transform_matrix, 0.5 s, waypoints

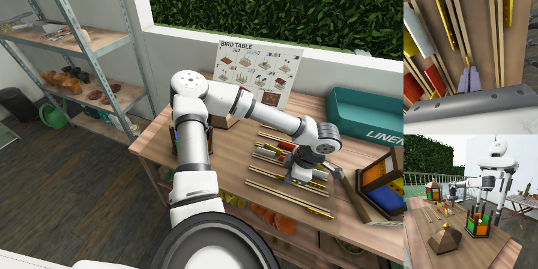R 561 -244 38, 0 0 -100, -97 23 0, 2. Base. Camera 247 14 576, 65 12 -75, 18 -98 0
matrix: -0.231 -0.973 0.003 0.561 -0.973 0.231 -0.003 -0.244 0.002 -0.004 -1.000 0.038; gripper: 0.002
base: 0.000 0.000 0.000

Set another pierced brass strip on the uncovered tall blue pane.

matrix: -0.474 -0.880 0.003 0.572 -0.880 0.474 0.002 -0.217 -0.003 -0.002 -1.000 0.140; gripper: 0.000
